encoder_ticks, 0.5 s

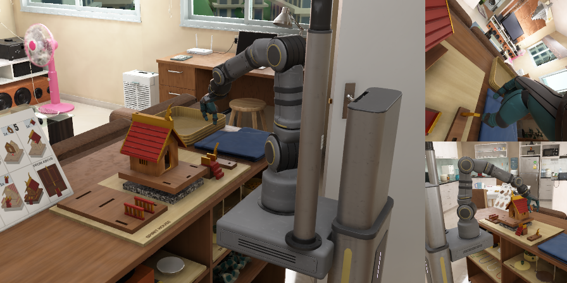R joints 41 -4 14 121 -13 25 3, 428 -203 187, -5 -17 -98, 92 -40 2, 22, tips 13 15 104, 13 64 105, 5 36 62. Torso joints 539. Base. Camera -419 1183 728, 48 -80 -36, -86 -52 0
2520,2006,2210,3422,1901,2328,2086,22,13,15,104,13,64,105,5,36,62,539,0,0,2048

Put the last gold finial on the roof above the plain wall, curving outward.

2665,2176,2242,3413,2475,2234,1200,22,13,15,104,13,64,105,5,36,63,539,0,0,2048
